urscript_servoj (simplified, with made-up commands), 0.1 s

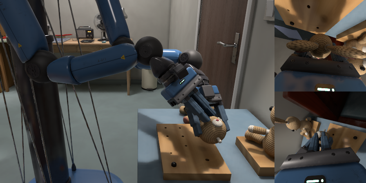R joints -23 15 92 -9 -61 -124, 649 -11 934, 71 15 -68, -32 -80 -51, 12. L joints -11 18 78 26 -58 -37, 658 19 880, 53 -48 -70, 67 74 -1, 72. Torso joints 705. Base. Camera 794 -542 1188, -53 78 -34, 83 56 0
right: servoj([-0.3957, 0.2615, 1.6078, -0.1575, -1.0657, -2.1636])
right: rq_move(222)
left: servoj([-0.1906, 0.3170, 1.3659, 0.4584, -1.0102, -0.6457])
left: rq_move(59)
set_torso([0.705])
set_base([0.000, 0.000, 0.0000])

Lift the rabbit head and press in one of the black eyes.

right: servoj([-0.3999, 0.2647, 1.5895, -0.1620, -1.0522, -2.1573])
right: rq_move(255)
left: servoj([-0.1905, 0.3169, 1.3674, 0.4593, -1.0105, -0.6457])
left: rq_move(86)
set_base([0.000, 0.000, 0.0002])
